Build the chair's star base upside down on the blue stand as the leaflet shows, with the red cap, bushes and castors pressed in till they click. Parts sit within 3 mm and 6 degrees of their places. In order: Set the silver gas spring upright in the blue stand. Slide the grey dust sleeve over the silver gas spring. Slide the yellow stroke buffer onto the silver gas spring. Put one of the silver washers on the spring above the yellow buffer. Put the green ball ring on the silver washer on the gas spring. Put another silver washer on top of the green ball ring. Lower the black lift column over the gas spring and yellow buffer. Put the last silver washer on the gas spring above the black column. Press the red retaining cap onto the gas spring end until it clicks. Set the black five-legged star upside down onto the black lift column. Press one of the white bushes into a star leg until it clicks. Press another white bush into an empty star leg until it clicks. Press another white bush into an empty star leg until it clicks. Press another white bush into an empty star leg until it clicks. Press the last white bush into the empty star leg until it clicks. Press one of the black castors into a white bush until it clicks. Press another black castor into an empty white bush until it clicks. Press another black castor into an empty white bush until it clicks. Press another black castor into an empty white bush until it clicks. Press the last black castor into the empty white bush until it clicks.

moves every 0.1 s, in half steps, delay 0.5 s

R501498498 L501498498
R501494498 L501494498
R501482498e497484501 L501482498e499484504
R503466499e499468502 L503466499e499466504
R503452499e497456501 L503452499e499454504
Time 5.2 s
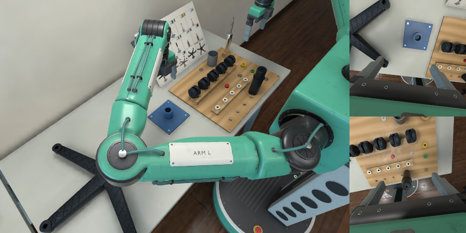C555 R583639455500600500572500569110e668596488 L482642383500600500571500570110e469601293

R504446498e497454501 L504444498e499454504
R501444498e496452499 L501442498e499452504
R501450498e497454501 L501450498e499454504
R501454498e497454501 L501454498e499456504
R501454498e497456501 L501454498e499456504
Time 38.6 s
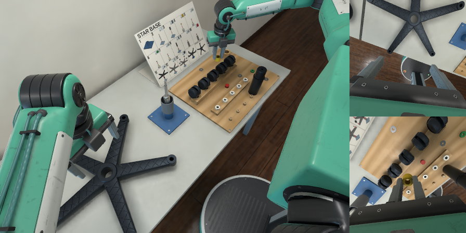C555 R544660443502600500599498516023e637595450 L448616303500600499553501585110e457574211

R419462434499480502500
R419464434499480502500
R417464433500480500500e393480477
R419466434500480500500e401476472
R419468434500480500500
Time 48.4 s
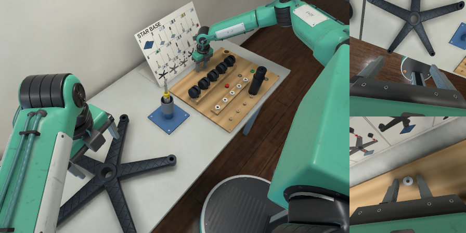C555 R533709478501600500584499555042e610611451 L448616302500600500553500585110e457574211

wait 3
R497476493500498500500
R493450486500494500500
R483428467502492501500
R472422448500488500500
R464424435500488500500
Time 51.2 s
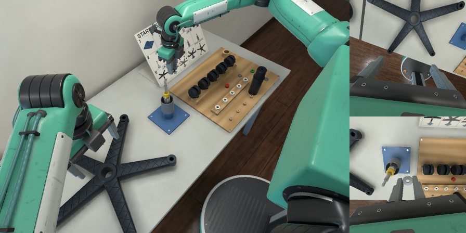C555 R491647408501600500552499586022e576586444 L448616302500600499553500585110e457574211

Re498502499
hold
hold
hold
hold
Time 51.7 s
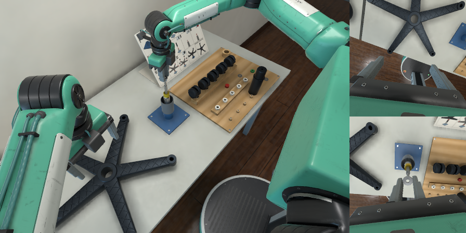C555 R485646399501600500547499588022e568585440 L448616302500600500553500585110e457574211

R504500501
hold
R503500502
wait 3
R503500499
R504506498
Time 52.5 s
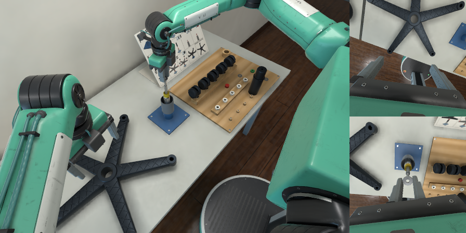C555 R486646399501600500547500588022e568585440 L448616302500600500553500585110e457574211

R504510498
R503510499
R503510499
R503510499
R503510499
R502510501
R502510501
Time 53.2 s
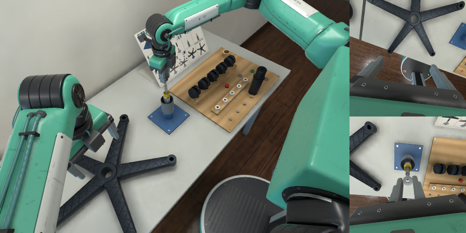C555 R486648399501600500547500588022e568586440 L448616302500600500553500585110e457574211

R503510499
R503510499500498500500
R503510499
R503510499500500500500
R503510499
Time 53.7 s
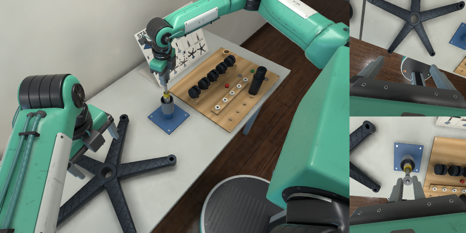C555 R486652399501600500547500588022e568588441 L448616302500600500553500585110e457574211

R503510499
R503508499
R503508499
R503508499
R503498499
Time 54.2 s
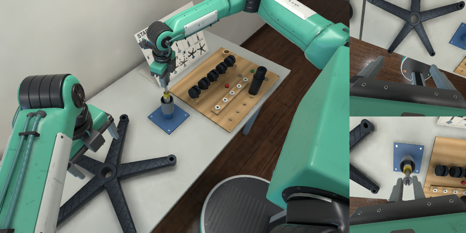C555 R486655399501600500547499588022e568589441 L448616302500600500553500585110e457574211

hold
hold
hold
hold
hold
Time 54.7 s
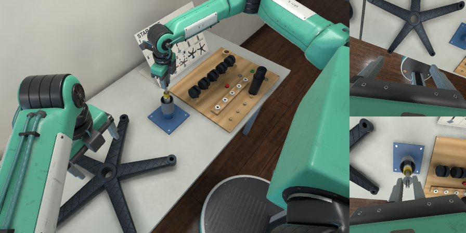C555 R486656399501600500547499588022e568590441 L448616302500600500553500585110e457574211

R502498501500500500513
hold
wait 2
R503496499
R503472499
R504446501500502500506
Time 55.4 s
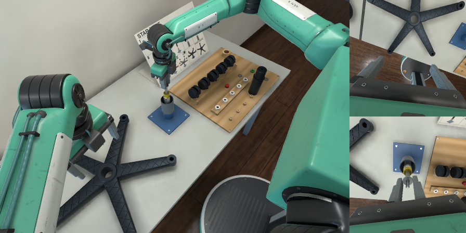C555 R486656399501600500547499588035e568590441 L448616302500600500553500585110e457574211

R523434513500506500500
R547440527500510500500
R570468542500512500500
R588500552500512500500
R594524558500514500500
R593534555500514500500e595516527
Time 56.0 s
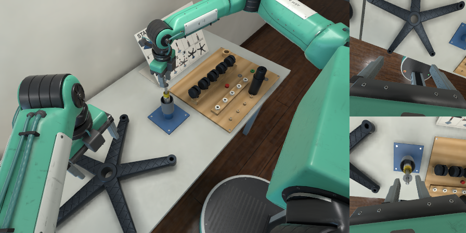C555 R486649399501600500548499588035e570586441 L448616302500600500553500585110e457574211

R590540553498512499500e598516522
R588540552498512499500
R591542554501514498500
R590542553501514498500
R591542551500512500500
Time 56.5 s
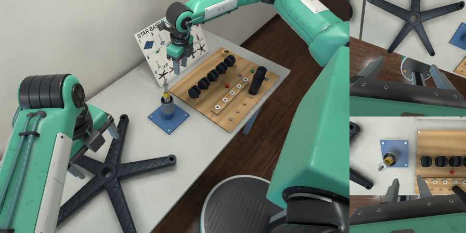C555 R504645410500600500557499583041e588586448 L448616302500600500553500585110e457574211

R588540552500512500500
R588542552500514500500e592512489
R588542552501514498500
R589542550501512498500
R589542550500512500500
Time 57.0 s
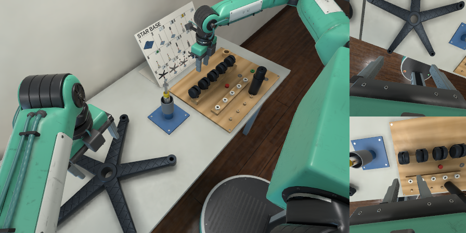C555 R528657424501600500566499575041e615592452 L448616302500600500553500585110e457575211

R588542552500514500500
R588540552500514500500
R588540552500512500500
R588540552500512500500
R588542552501514498500
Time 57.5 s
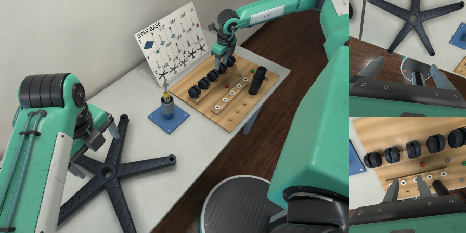C555 R554670440501600500575499566041e646597448 L448616302500600499553500585110e457574211

R588542552503514499500
R588544552502512501500
R585544549500512500500
R581550547500514500500e525500481
R575556546500514500500e516502487
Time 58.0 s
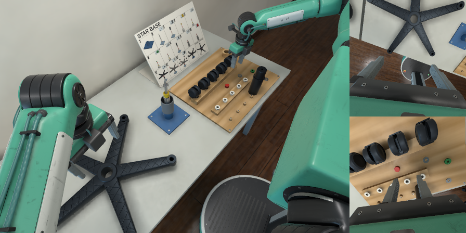C555 R577681454501600499583500556041e665597439 L449616302500600500553500585110e457574211

R554554531501510498500e502504497
R530546516503506499500
R509526504
R503508499
R499498497500500500500
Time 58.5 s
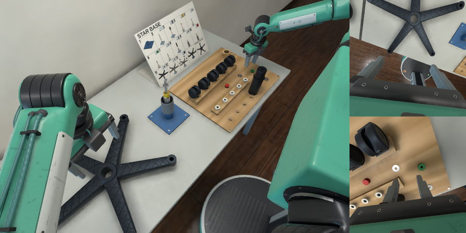C555 R598692466501600499588499547041e673597434 L449616302500600500553500585110e457575212

hold
R501498498
R499514497
R499530497
R499532497
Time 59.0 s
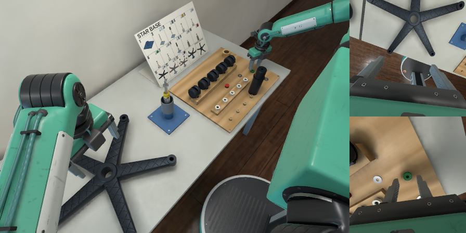C555 R605702471501600500591499542041e673597434 L448616303500600499553501585110e457575212

R499522497
R501510498
hold
hold
R499498497500500500476
hold
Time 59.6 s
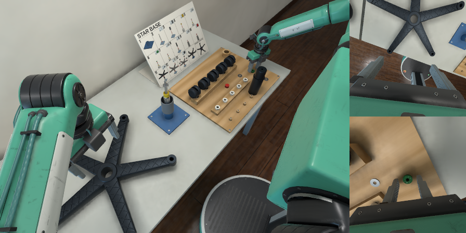C555 R605707471501600500591499542041e671598436 L448616303500600499553501585110e457575212

hold
hold
hold
R501498498500500500494
hold
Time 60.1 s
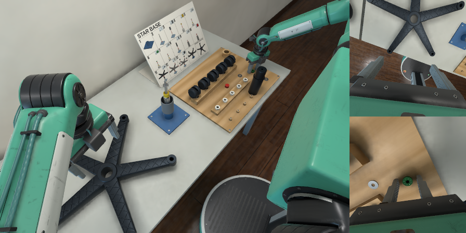C555 R605709471501600500591499542029e670598436 L449616303500600499553501585110e457575212

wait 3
R499498497
hold
hold
R501498496
hold
R499494497
R493474496500498500500
R485450490500496500500
R465434474500494500500
R442430461500492500500
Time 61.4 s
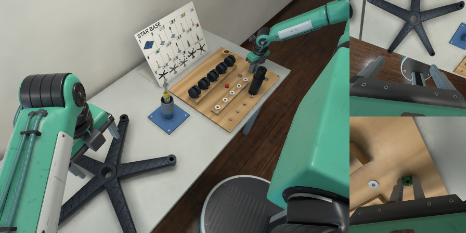C555 R605709470501600499591499542021e670598436 L448616303500600499553501585110e457575212

R426436453500490500500
R421444449500490500500
R417450447500490500500
R416452446500490500500e449502529
R416454446500490500500e442500533
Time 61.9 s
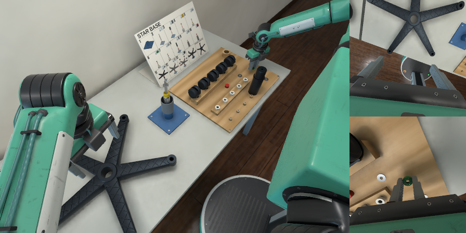C555 R600699467501600500589499545021e672597435 L449616303500600499553501585110e457575212

R416454446500490500500e434496533 Le500496500
R416456446500490500500e429496534
R416454446500490500500
R417456444500490500500
R414454445500490500500
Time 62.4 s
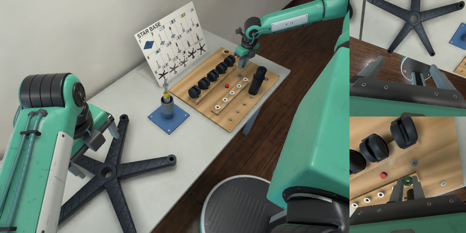C555 R578685454502600500585498553021e661598441 L448615303500600499553501585110e457574212

R416456446499490502500
R416454446499490502500e405484520 Le499502502
R417454447500490500500
R415454448500490500500
R416456446500490500500
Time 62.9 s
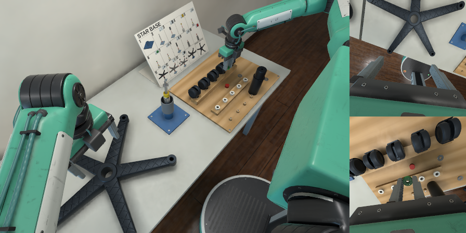C555 R555674440502600501579498561021e641597449 L448616302500600499553501585110e457574211

R417456447499490502500
R416454446499490502500e396480493
R416454446500490500500e395476488
R417456447502490501500e397478482
R416456446500490500500e402480478
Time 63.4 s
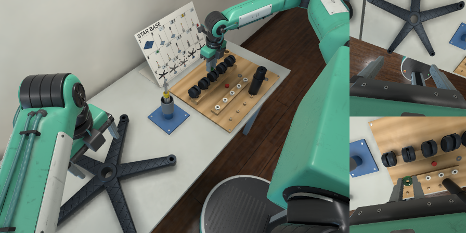C555 R532662426502600500573498568021e616593453 L448616302500600499553501585110e457574211

R413456447499490502500e399480471
R416460446499490502500e401482465
R421470449499490502500e407488462
R427482454502492501500e419492463
R449502468502494501500
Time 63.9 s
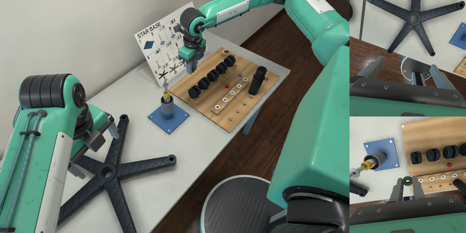C555 R511652414502600501567498574021e595588450 L448616302500600499553501585110e457574211

R475520483
R493518496499498502500
hold
hold
hold
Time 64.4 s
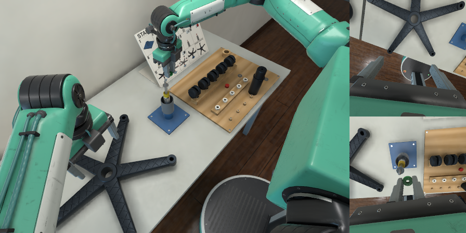C555 R487643399502600500560499580021e568584440 L448616302500600500553500585110e457574211

R503500499
hold
R504500501
R506500502
hold
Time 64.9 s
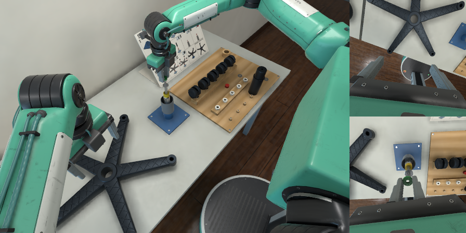C555 R485646398501600500559499581021e567585440 L448616302500600500553500585110e457574211

hold
hold
R502500501
R502504504
R502508504
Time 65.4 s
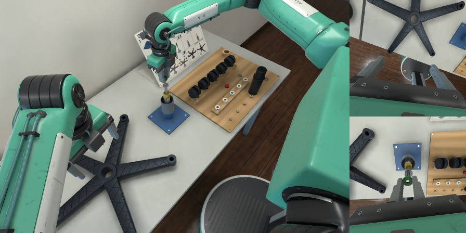C555 R486646398501600500559499581021e568585440 L448616302500600500553500585110e457574211

R502510504
R502510501
R503510499
R503508499
R503508499
R503510499
R503510499
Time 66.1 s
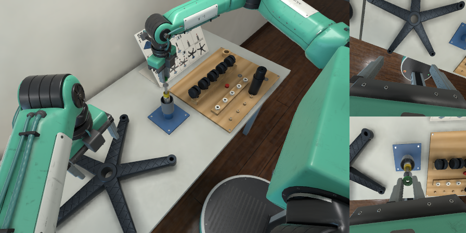C555 R486649399501600500559499581021e568586440 L448616302500600500553500585110e457574211

R503510499
R503510499
R503510499
R502510501
R502510501
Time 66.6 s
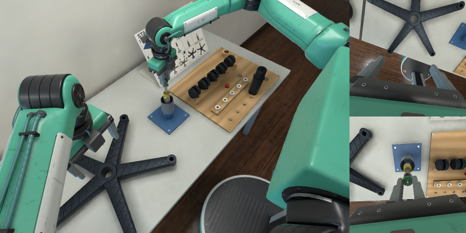C555 R486652399501600500559499581021e568588440 L448616302500600500553500585110e457574211

R503510499
R503508499
R503506499
R502498501
hold
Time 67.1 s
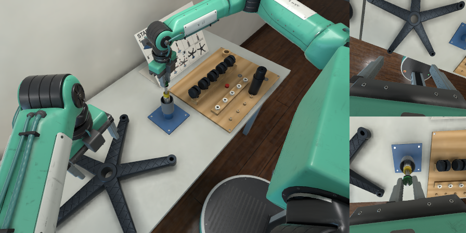C555 R486654399501600500559499581021e568589440 L448616302500600500553500585110e457574211

hold
hold
hold
R503498499
R503498499500500500514
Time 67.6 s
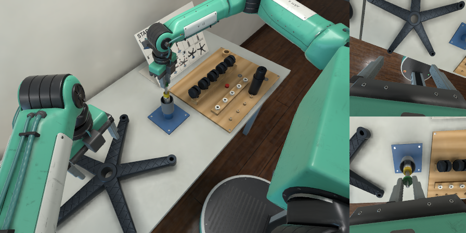C555 R486655399501600500559499581021e567590440 L448616302500600500553500585110e457574211

hold
hold
hold
R503484499
R503460499
R519448508500504500507
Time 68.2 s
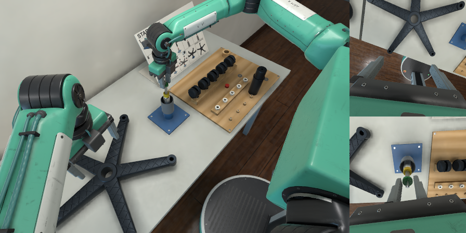C555 R486655399501600500559499581035e567590440 L448616302500600500553500585110e457574211

R545452518500506500500
R574466530500508500500
R593484538499510502500
R602500542500512500500
R605508544498512499500
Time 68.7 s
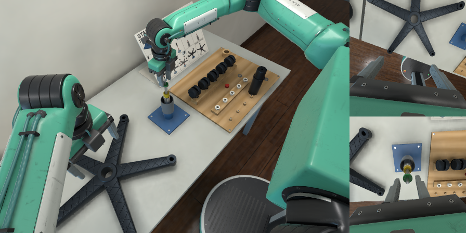C555 R486650399501600500559499580036e568588440 L448616302500600500553500585110e457574211

R602512542498512499500e603508523
R602514542500512500500e609506517
R601514539501510498500
R603514540501510498500
R603514540500512500500
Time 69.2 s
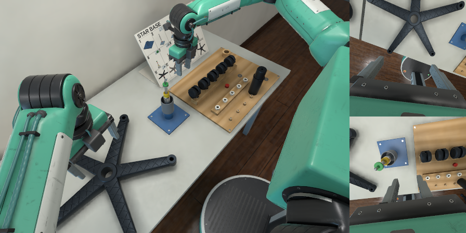C555 R507645408501600500566499575042e587586448 L448616302500600500553500585110e457574211

R603516540500512500500
R602516542498510499500
R600514541499510497500
R600514541501512498500
R601514539501512498500
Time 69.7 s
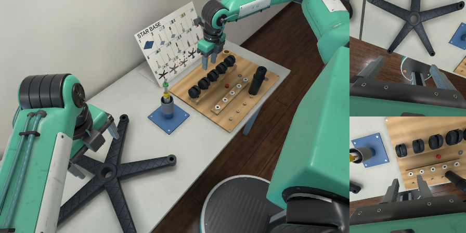C555 R537650420500600500575500567042e624590452 L448616302500600500553500585110e457574211

R601514539500512500500
R599514540500510500500
R600514541500510500500
R603514540501512498500
R601516539501512498500e584516431
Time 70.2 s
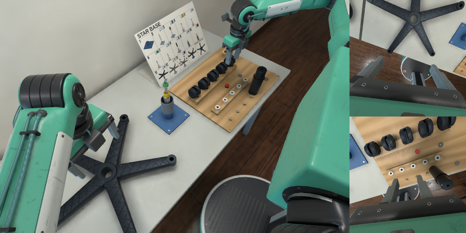C555 R564654432501600500581499558042e655595444 L448616302500600500553500585110e457574211

R599518540500510500500
R596526540500510500500
R594538536501512498500
R584554532501512498500e541508450
R573570527500512500500
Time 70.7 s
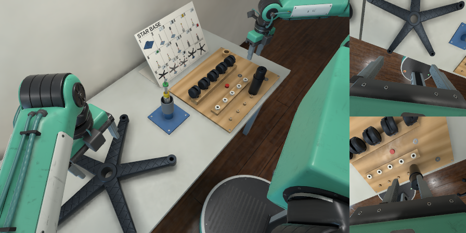C555 R591658442501600500587499550042e681599427 L449616302500600500553500585110e457574212

R557584523502510501500
R542596516503510499500e502498497
R526602508501512498500e491500513
R512604503500512500500e478500529
R504590501500510500500e476498532
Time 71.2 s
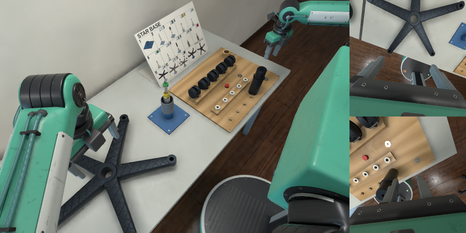C555 R614671452501600499591500541042e695601412 L449616302500600499553500585110e457574212

R502568497
R501540498502504501500
R502516497
hold
hold
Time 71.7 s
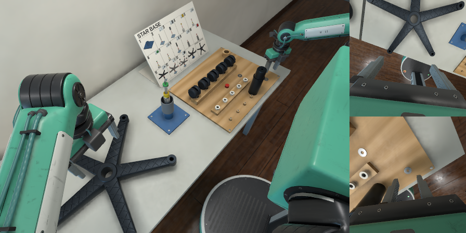C555 R620698455501600499595499532042e692601416 L448616303500600499553501585110e457574212

hold
hold
hold
R497496498
hold
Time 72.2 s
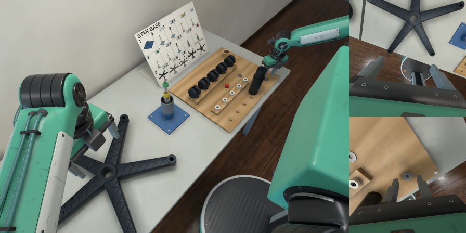C555 R620703454501600499595499530042e690600418 L448616303500600499553501585110e457574212

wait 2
R501514498
R503530499e473486530
R503532499501500498500e472480532
R501522498e476488525
R499510497e492498509
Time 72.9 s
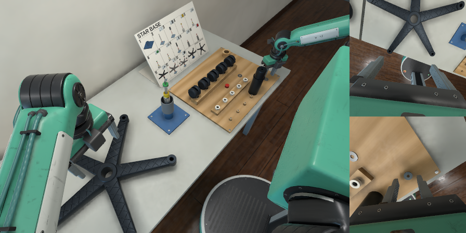C555 R620703454501600499595499530042e690600418 L448616303500600499553501585110e457574212

Re494500506
hold
R501500498500500500460
R501500498500500500460
R501500498500500500465
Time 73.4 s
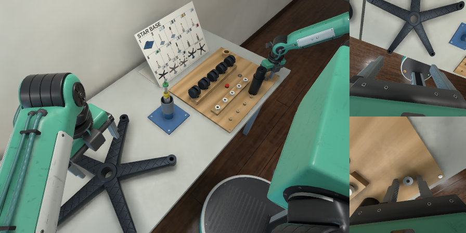C555 R620709455502600500595499530042e686597423 L448616303500600499553501585110e457574212

R501500498
hold
hold
R501472498500498500500
R501442498500496500500
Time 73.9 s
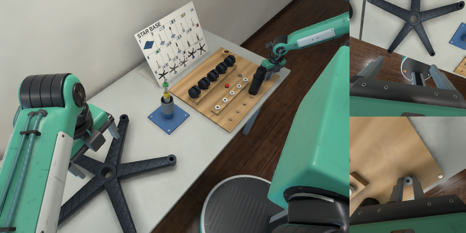C555 R620709454501600500595499530021e686597423 L448616302500600499553500585110e457574212

R499412497500494500500e536500461
R498398496500492500500e536500461
R487390494500492500500e529500467
R478392490498492499500e517498482
R461400483498490499500e503502499
R446410476500490500500e486504517
R432422469500492500500e473506533
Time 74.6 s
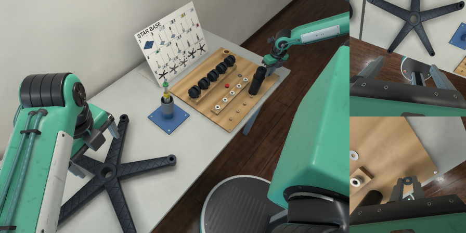C555 R620696454501600500594499533021e693597416 L449616303500600499553501585110e457574212

R421434464500492500500e458504549
R410452462500490500500e444502561
R405464458500490500500e433500568
R404472457499492502500e424498570
R404474457499492502500
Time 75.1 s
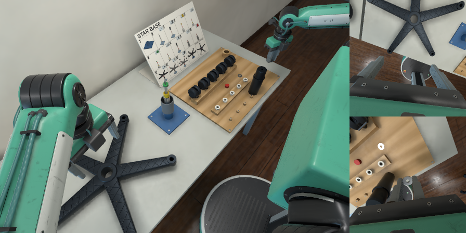C555 R610670451501600500591499541021e692597416 L448616302500600499553501585110e457574212

R402476456500492500500
R402478456500492500500
R404478457500492500500
R404478457499490502500
R404478457499490502500e387488543
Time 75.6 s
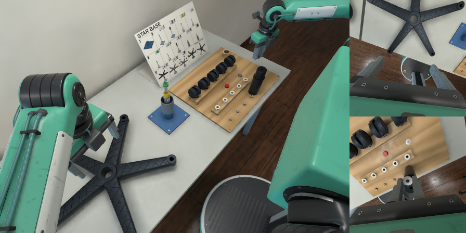C555 R589660442502600500588499547021e679597429 L448616303500600499553501585110e457574212

R402478456500492500500e383482538
R401476458502492501500
R402476459502492501500
R402476456499490502500
R404478457499490502500
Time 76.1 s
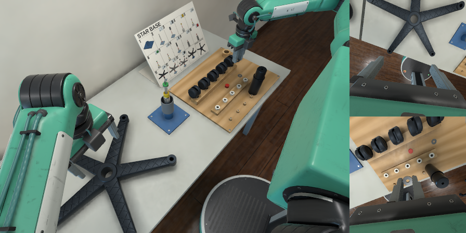C555 R562655431502600500584499554021e653596445 L448616303500600499553501585110e457574212

R404478457499492502500
R404478457500492500500e387480492
R404478457502492501500
R404478457502492501500
R404480457499490502500
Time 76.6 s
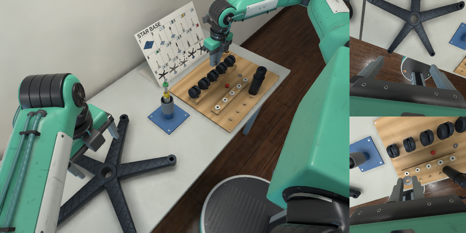C555 R535649420501600500580499561021e621592452 L448616302500600499553500585110e457574211

R404484457499490502500
R409494460501492503500
R415504462501492503500
R445516475
R476524489500498500500
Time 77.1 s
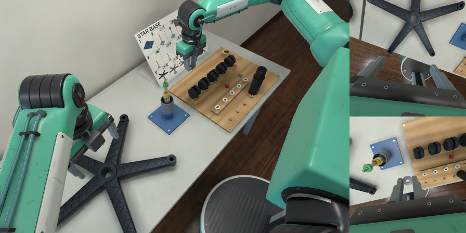C555 R506643408502600500574499567021e586588448 L448616302500600500553500585110e457575211

R496520499
hold
hold
hold
hold
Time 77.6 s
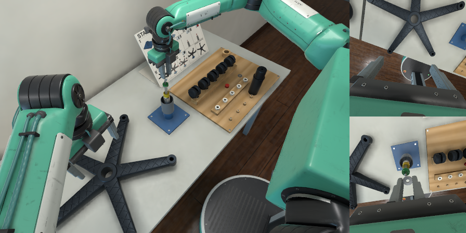C555 R486644399501600500570499572021e569588441 L448616302500600500553500585110e457575211

hold
R504498501
R506498502
hold
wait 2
R503502499
